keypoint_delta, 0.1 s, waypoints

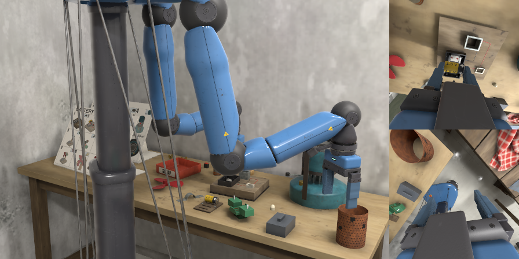R 390 456 1118, 0 100 0, 31 0 -95, 94. L 148 557 1702, 0 100 0, 88 0 -47, 47. Base. Camera 666, 0 24 97, 100 0 0

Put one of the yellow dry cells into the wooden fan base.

R500500500 L500515500493500504507500496 B500500500
